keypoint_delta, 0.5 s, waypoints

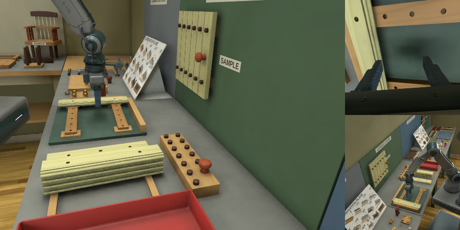R -278 323 917, -7 98 21, 31 22 -92, 68. Base. Camera 1212, 2 38 92, 100 -5 0

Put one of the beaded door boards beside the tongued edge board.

R581479325506513477511494475 B500500500
